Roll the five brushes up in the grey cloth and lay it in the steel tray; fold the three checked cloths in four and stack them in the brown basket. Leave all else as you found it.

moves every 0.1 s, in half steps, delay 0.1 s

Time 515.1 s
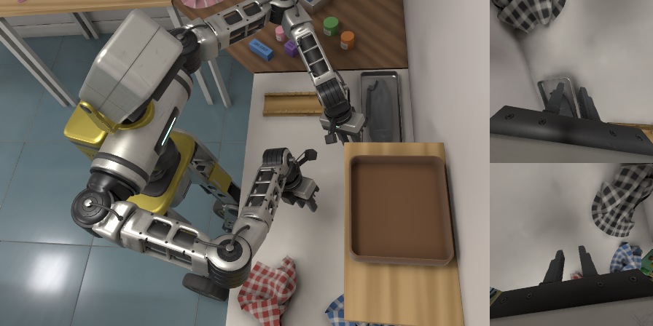C561 R497786358528594482581467452028e458712303 L529784402526595484419530550029e488715475

R489498470500482504500 L470502477502500504500
R486498460501478506500 L459502470503498505500
R484498452502472508500 L452502464503498505500
R483498446502470508500 L447504460503498505500
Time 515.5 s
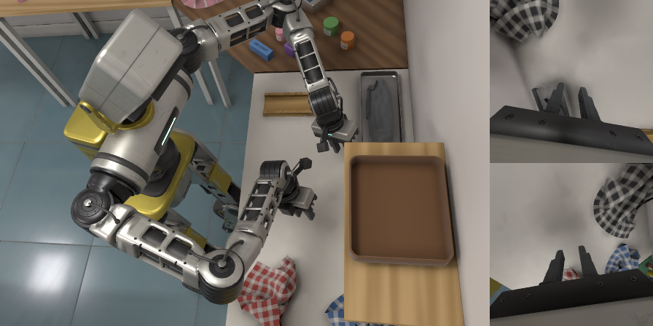C561 R494785351527595487588470463028e455711296 L522784397523596486418527550029e490715473

R480498445502470508500 L445504461503498505500
R480496445500468509500 L447504460505500504500
R480496445500468509500e460480449 L446504458506500506500
R480498445502468508500e459478452 L445504459504498507500
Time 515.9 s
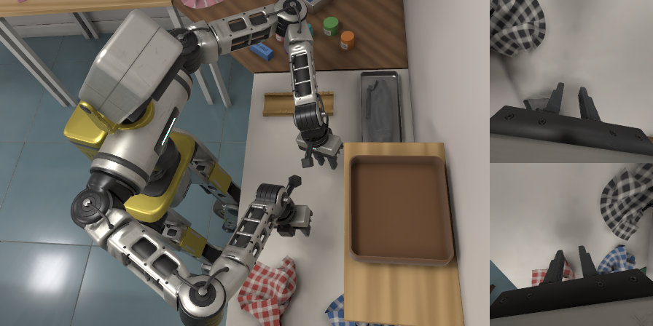C561 R490785339523597494596476486028e447708283 L511785388520597488417523550029e493718466

R480498445502470508500e456484455 L445504459504498507500e516506458
R480498445502470508500 L445502459503498505500
R480498445502468508500 L446502458503498505500
R481500447499468507500 L448506457504498507500
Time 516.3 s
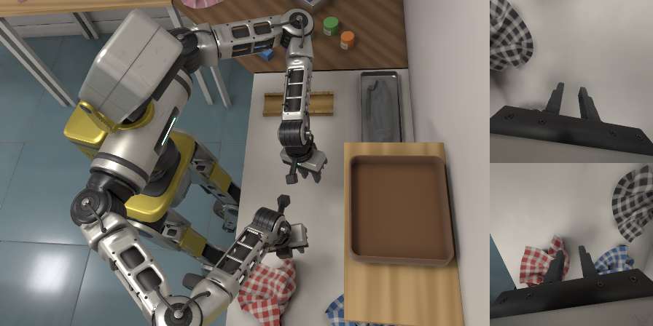C561 R485784325517598501598483511028e435704271 L497786378515599492415517549029e497720453

R482498449499468507500 L453506455501500506500
R484502452499468507500 L457506453501500506500
R486504453498468505500 L460508451501498506500
R487506455497468504500 L463510447501498506500
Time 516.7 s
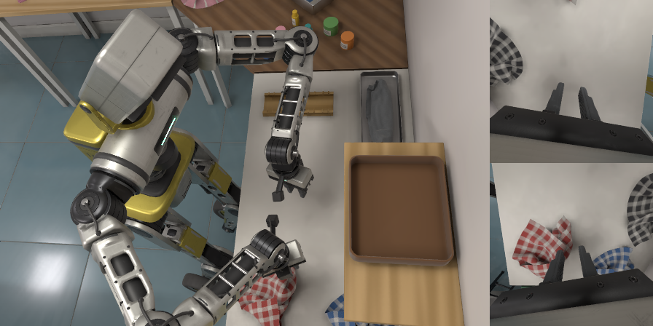C561 R482784316513599504594487532028e429703267 L489787369511599493414513549029e498723444

R488506456496468505500 L465510446498500505500
R489506458496468505500 L467510445498500505500
R490508460497468504500 L467510445498498505497e494508442
R489508458497468504500 L467510445500500504500
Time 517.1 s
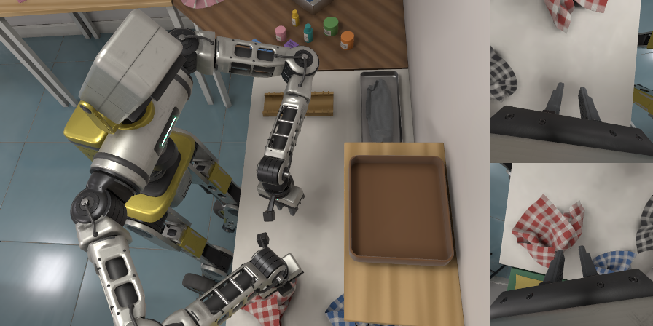C561 R480786306509600504584491554028e423703263 L481789357507600493413509548028e498727431

R489508458496468505500e482494491 L468510444500500504500
R489508458495466503500e486492494 L468510447499498507500
R490506460496466502500 L468510447499498507500
R489506458497468504500 L467510445498500505500
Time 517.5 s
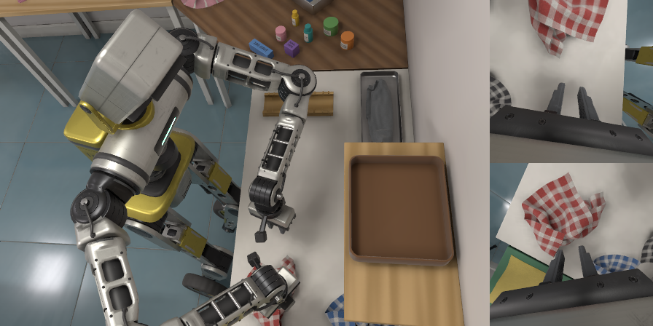C561 R477788297505600503568494573028e419703262 L474792345502600493412505547026e495729418

R489506458496468505500 L468510444498500505500
R490508460496470505500 L469510446
R491508462497470504500 L471508450500500504497
R491506466497474504500 L473506458498498505497
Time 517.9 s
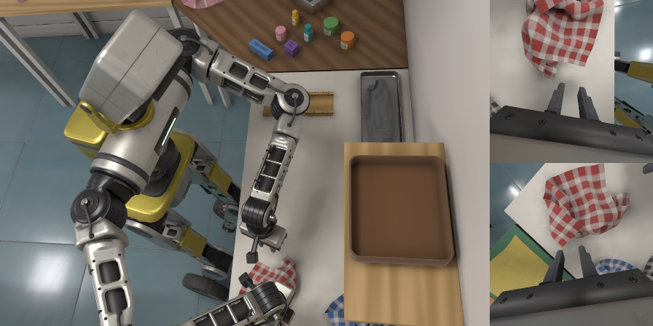C561 R475789288502600501549498587028e415703260 L467794333499600493412502547026e490732407

R493504474498480501500 L480506466
R495502482498486501500 L487504475
R496502488498492501500 L492502484
R499502494 L494502494501500502500
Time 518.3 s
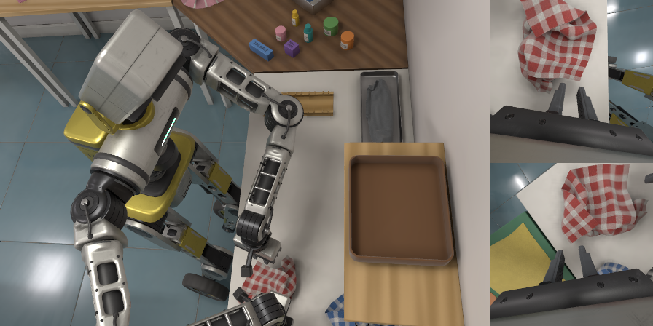C561 R474790283500600500536500593028e413704259 L463795326497600492411501546023e486733399

R501502497500498500500
R500500500 L500500500
hold
R500500500500502500500
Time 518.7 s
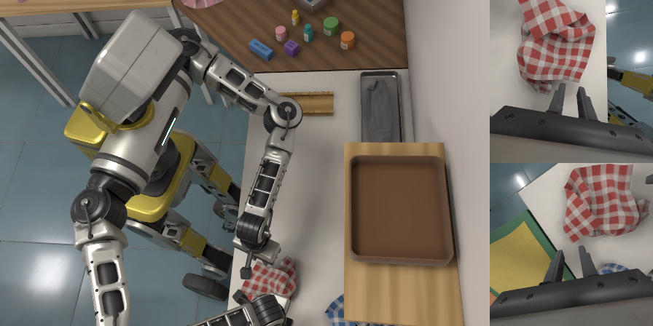C561 R474790283500600500535500594028e413704259 L462795326496600493411500546023e485733398

R498500501500504500500
R498500501500508500500 L503500501500498500503
R496500500500514500500 L505502502500496500500
R492500502500520500500 L507502501500494500504
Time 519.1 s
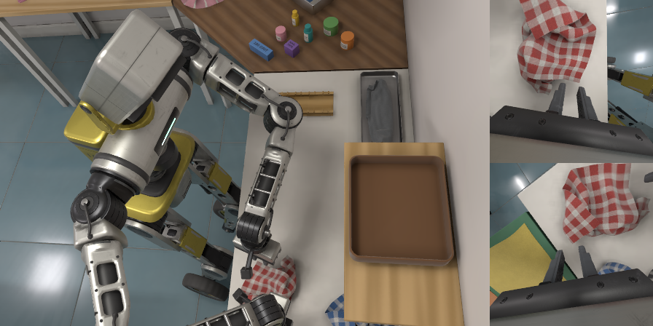C561 R473790283500600500539500592028e412704259 L463795326496600493411500545026e485733399

R488500504500528500500 L508502503500492500500
R488500504500534500500e492494497 L508504503502492499500
R488500502500536500500e495496498 L511504503502492499500
R486500503500536500500e493498499 L511504503502490499504
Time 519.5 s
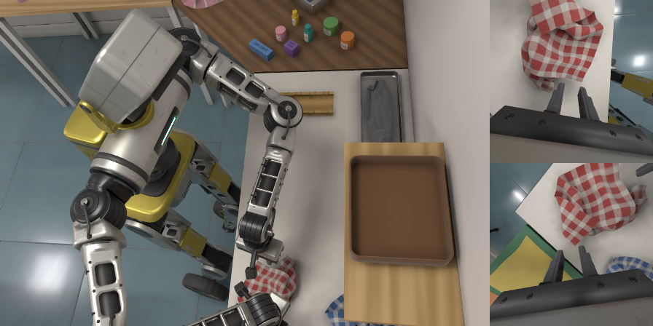C561 R471790283500600500558500581028e411704259 L465796326497600493408500540027e486733399

R486500503500538500500 L513504502502490499500
R488498504500538500500 L513502502502490499500
R487498505500538500500 L514502504502490499500
R486500503500538500497 L512504505502490499503
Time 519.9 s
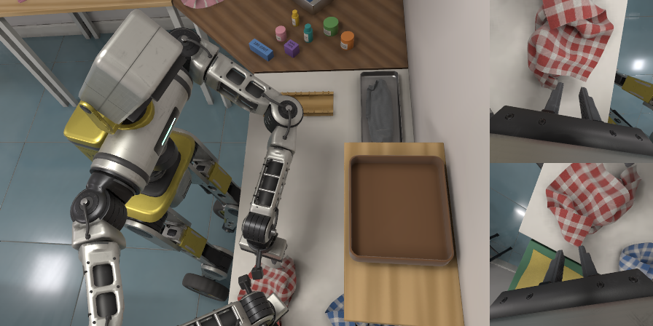C561 R468790284500600500579500561028e409703258 L467796327498600494406500533031e486734400

R486500503501536502500 L511504503502490499500
R486500503501536502500 L511504503502490499500
R486500503500538500500 L511504503503490501500
R486502503500538500500 L511504503503490501503
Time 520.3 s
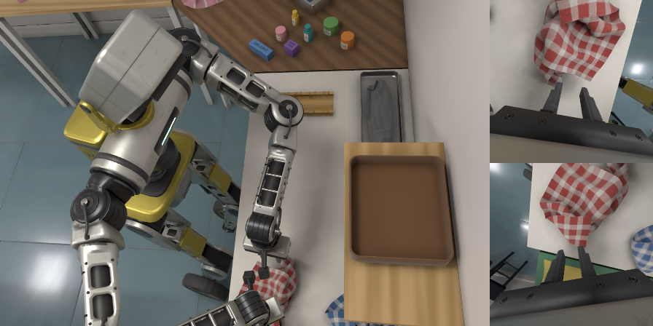C561 R465790285500600500593500537025e406704257 L470797328499600496403500526034e486734400

R487502505500538500500e491498500 L513504502500490500500
R487500505500538500500e491494500 L513502502500490500500
R486500503500536500500 L511502503502490499500
R486500503500536500500 L511504503502490499504
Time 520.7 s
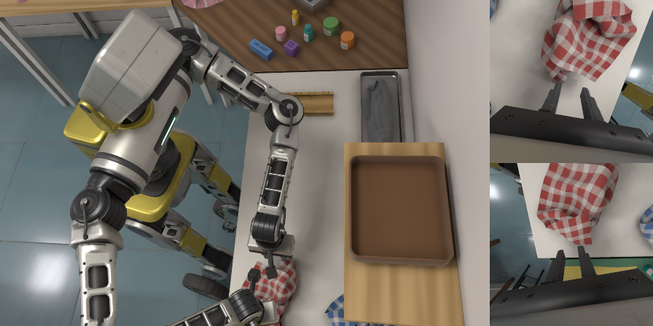C561 R462790285500600500600500508025e404704257 L472798328498600496402499518037e486734401

R486500503498538501500 L513502502502490499500
R488500502498538501500 L511504503502490499500
R488500504500538500500 L511504503502490499500
R486500503500538500500 L511504503502490499503
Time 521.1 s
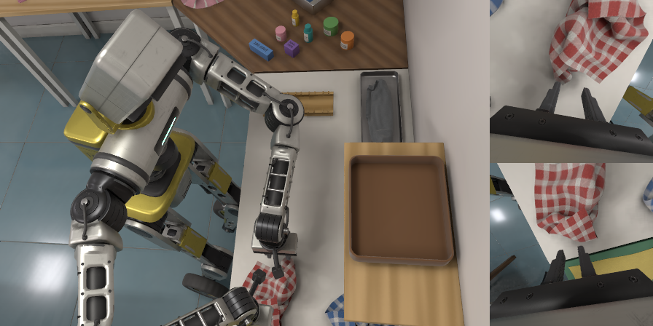C561 R459790286500600499598500480025e401704256 L475799329500600498401500511041e486735401

R486500503500536500500 L511504503502490499500
R486500503500536500500 L511504503502490499500
R487500505500536500500 L510506502500492500500
R488500507500534500500 L510510502500494500500
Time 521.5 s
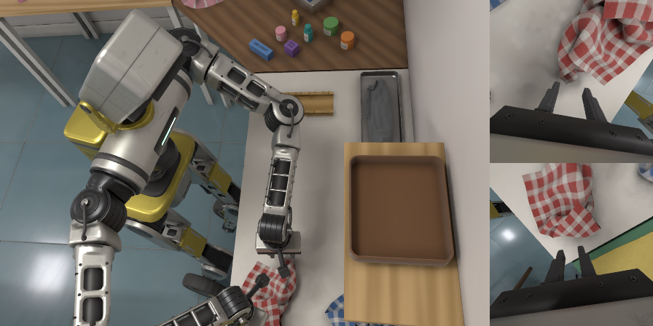C561 R456790287500600499588500453025e398705256 L477800330500600499400500503044e486735401

R488500507500532500500 L507514501502496499500
R488500507500530500500e492496497 L504518500502496499503
R489500508500526500500e496496500 L504522500
R489500508500522500500e496498500 L504524500
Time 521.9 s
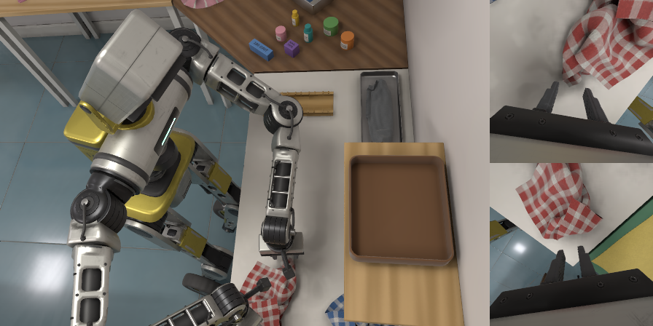C561 R453790288500600499573499432025e396705256 L479804330500600500400500499047e485737401

R490500507501520502500 L504520498
R492500506500516500500 L501516497
R496500505500510500500 L502512499
R496500502500506500500 L502508499
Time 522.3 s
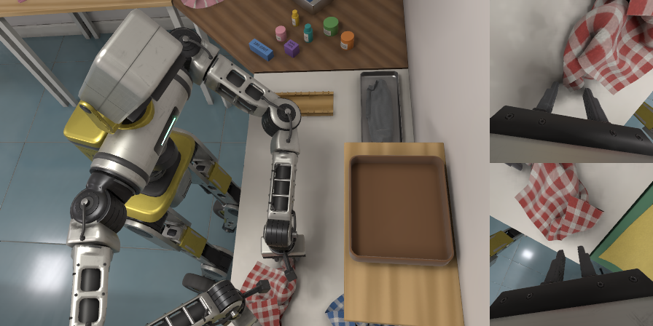C561 R451790290500600499565500424025e395705256 L479808330500600500400500500047e484738400

hold
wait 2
L501500502
L501502502
L500504500
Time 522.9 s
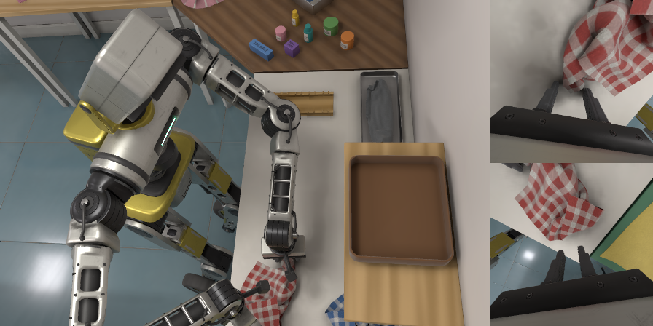C561 R451790290500600499564500423025e395705256 L479808330500600500400500500047e484738400

L500506500
L500504500500500500492
hold
hold
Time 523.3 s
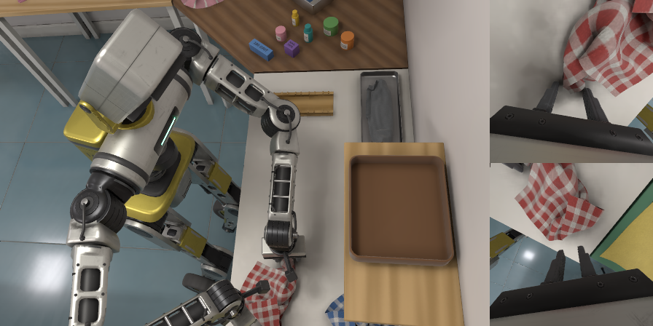C561 R451790290500600499564500423025e395705256 L479809330500600500400500500039e483739400

hold
L500504500500500500493
hold
hold
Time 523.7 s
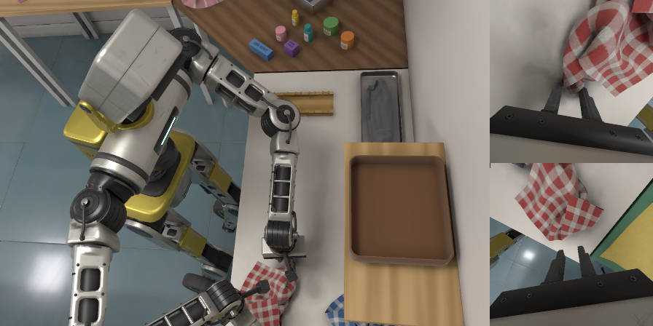C561 R451790290500600499564500423025e395705256 L479809330500600500400500500032e483739400

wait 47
L502506499500500500490
L502504499500500500490
L500504500500500500503
hold
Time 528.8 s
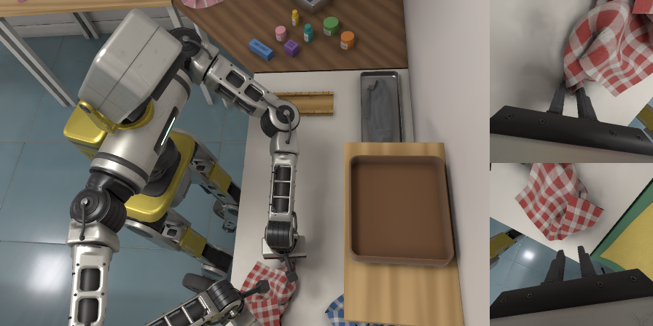C561 R451790290500600499564500423025e395705256 L480809329500600500400500500023e483739400

L500504500500500500490
L500504500500500500490
hold
hold
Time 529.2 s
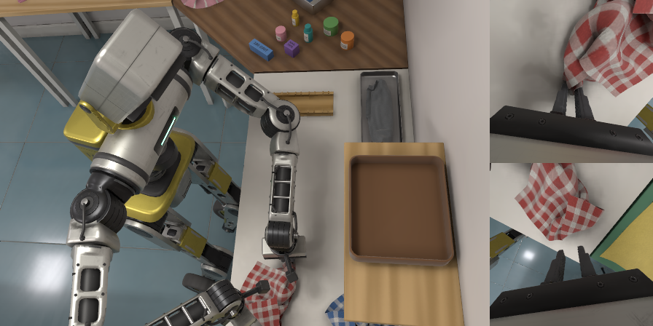C561 R451790290500600499564500423025e395705256 L480809330500600500400500500015e483739400

L500504500498500501495
hold
L500504500500500500500
hold
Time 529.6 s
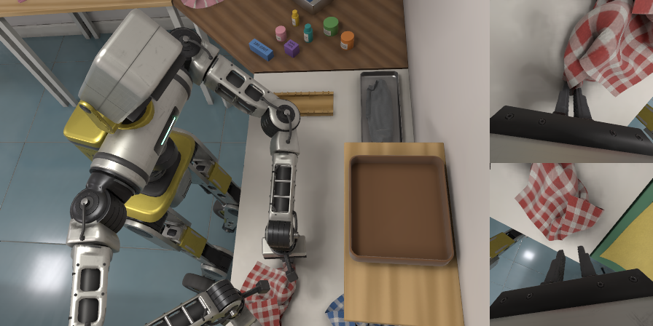C561 R451790290500600499564500423025e395705256 L480809329500600499400500500010e483739400

L500502500500500500496
hold
L498504501
hold
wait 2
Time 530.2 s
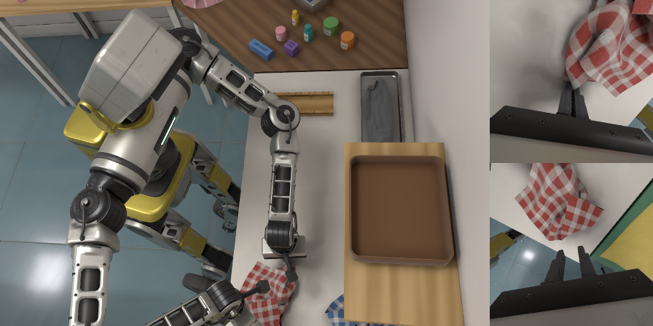C561 R451790290500600499564500423025e395705256 L480809329500600499400500500003e483739400

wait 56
R502502504500504500500 L500502504
R501502506500508500500 L501500506
R504502512500512500500 L503496510498500501500
R504502516502518499500 L502492512
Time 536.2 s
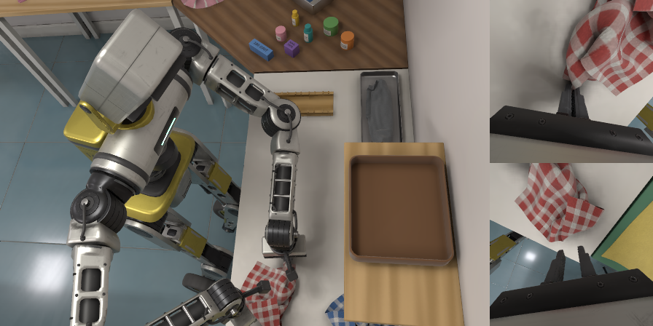C561 R451790291500600500559500419025e396705256 L480809331500600499400500500003e484739402

R505504522502524499500 L504486516496502500500
R504506525500528500500 L506484520495502498500
R505508527500530500500 L507484521496502500500
R508508528500532500500 L507486521496502500500
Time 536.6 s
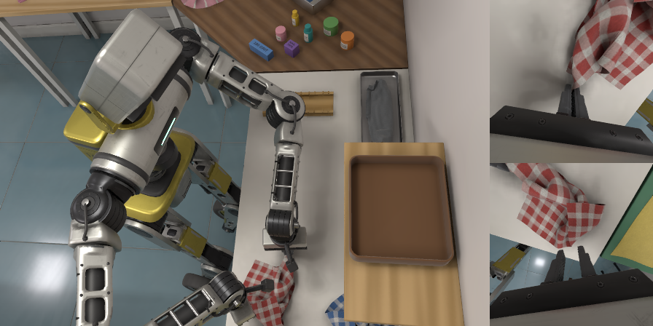C561 R452791296500600500544500410025e399706256 L481806334500600496400500501003e487738406

R508506528500532500500 L508488523496502500500
R509504529500532500500 L507488526496502500500
R507504530500532500500 L505490527496502502500
R507506530500532500500e528504506 L506492528496504502500
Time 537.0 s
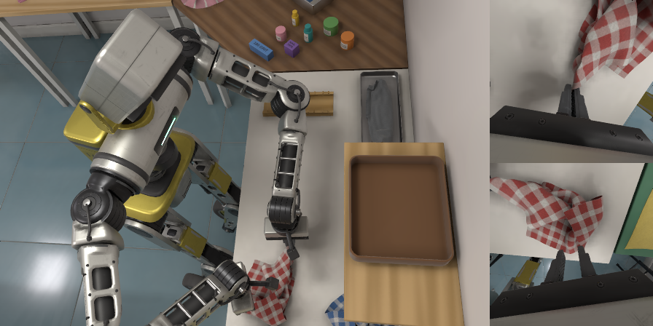C561 R454793303500600500518500402025e406708257 L482803340500600492400500503003e491737415

R509504529502532499500e529500507 L506494528496504500500
R510504528500532500500 L507494530496502500500
R509504529501532502500 L507494530496502500500
R509504529500532500500 L507496530496504500500
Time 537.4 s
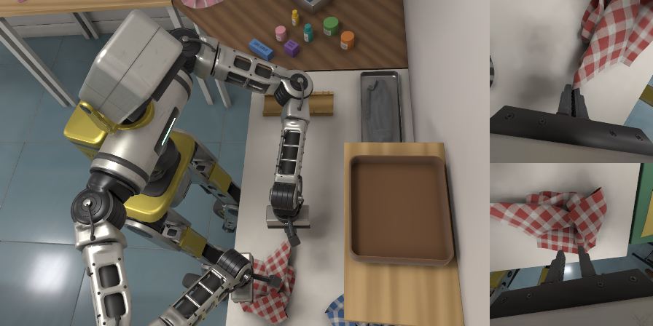C561 R456793308500600500497500400025e411709259 L484801346500599489400500505003e493737422

R509504529500532500500 L507496530496504502500
R509504529500532500500 L507494530496504502500
R509504529500532500500 L506494528496502500500
R508504528500530500500 L505496527496502500500
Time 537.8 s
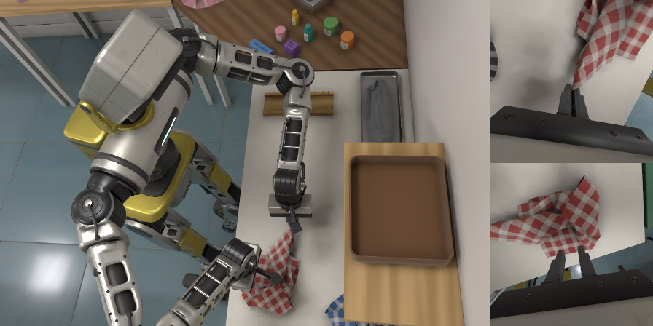C561 R458794315500600500473500404025e417711261 L485800353499599486400500507003e494737430

R508502523500526500500 L506496524496502500500
R506502520500520500500 L506496520
R503502514500514500500 L502498512498502501500
R502502508502508499500 L502500508
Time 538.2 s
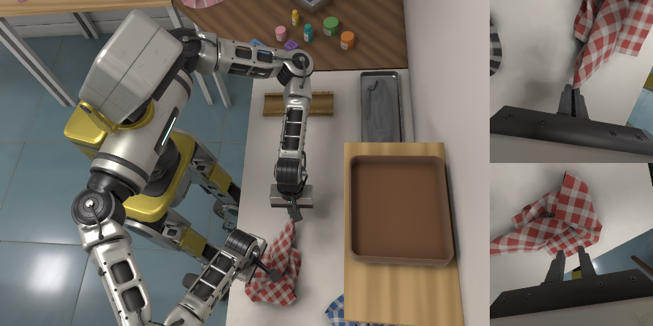C561 R459795320500600500456500410025e422714263 L486799357499599483400500509003e494736437

R502500504502504499500
hold
hold
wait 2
R499502503500498500500
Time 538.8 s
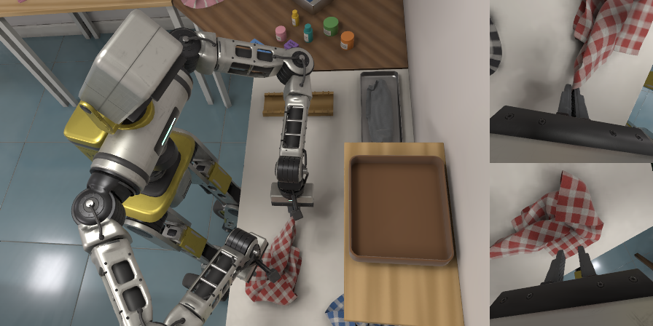C561 R459795321500600501453501412025e422714264 L486799358498598483400500509003e494736439

R497504506499494498500 L500498500498500501500
R496508514499488498500 L500498500496500502500
R494512519499484498497 L500500500495500503500
R493518522499480498500e520506512 L500500500490500503500
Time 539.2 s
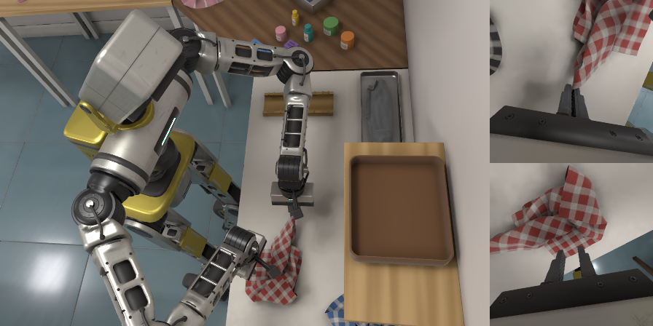C561 R458797323501600500460501408025e424715265 L486799358497598481400499509003e494736440

R492520527498474496500 L500500500490500503500
R491518530498472496500 L500500500491500505500
R491520530498474496500 L500498500491500505500
R492522527498478496500 L500498500491500505500
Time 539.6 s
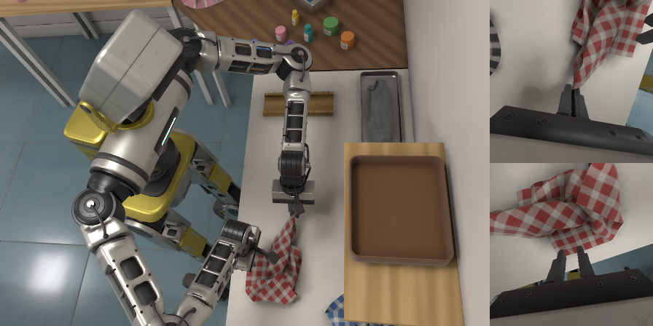C561 R457801329504600499479500402022e429718268 L486799358494596473401496509003e493737444

R492522524499482498500 L500500500491500505500e499496516
R496520518499486498500 L500500500493500504500
R497520511500490500500 L500500500495500503500
R497518506 L500500500495500503500
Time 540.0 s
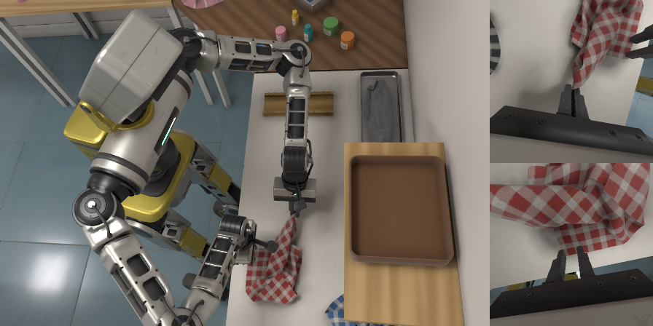C561 R455805333505600499490499401022e432721271 L486799358492595469401494510003e493736446

R499514503
R499510503 L500500500498500501500
R498506501
hold
